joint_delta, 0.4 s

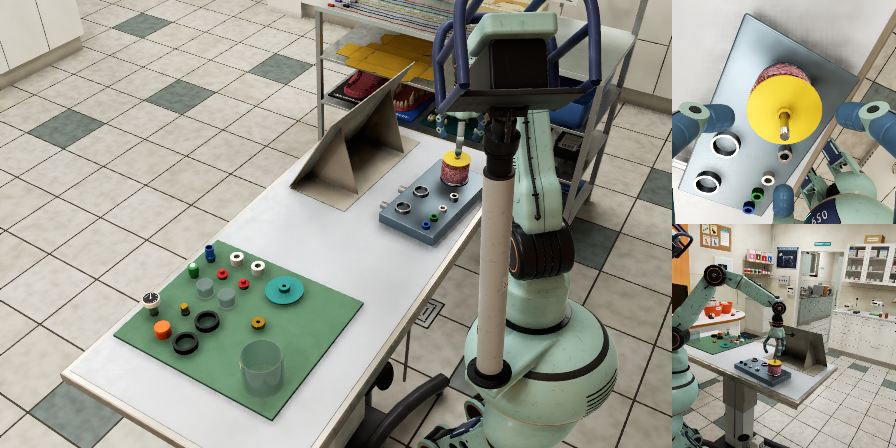R joints 33 20 93 4 61 136, 422 -270 165, -1 -1 -100, -99 -17 1, 82, tips 0 -48 145, 43 25 146, -43 24 146. Torso joints 282. Base. Camera -574 1036 1225, 58 -50 -64, -66 -75 0

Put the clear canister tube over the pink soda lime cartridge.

R451421560493516523521t500488502i508505501m492506500 B500500500
